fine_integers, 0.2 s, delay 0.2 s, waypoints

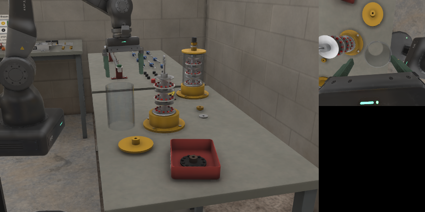R 429 12 201, 4 -11 -99, -95 -32 0, 110. Base. Camera 527 -1110 475, 2 94 -34, 100 -2 0
42925,1232,20078,24908,-17939,1554,11000,0,0,0

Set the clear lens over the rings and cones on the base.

41291,316,19122,25404,-18296,287,11000,-13,-9,0
